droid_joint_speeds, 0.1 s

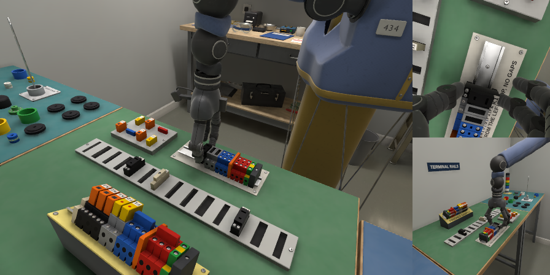R joints -24 112 6 130 -63 4 -38, 494 -525 46, 0 0 -100, -100 9 0, 61, tips 0 -37 177, 15 58 178, -15 35 179. Torso joints 629. Camera 983 -429 418, -81 -15 -56, -21 98 5

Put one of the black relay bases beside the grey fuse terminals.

[-0.07, 0.01, 0.03, -0.01, 0.04, -0.03, 0.01, 0.70, 0.000, 0.000, 0.000, 0.000, 0.000, 0.000, 0.000, 0.000, 0.000, 0.000]
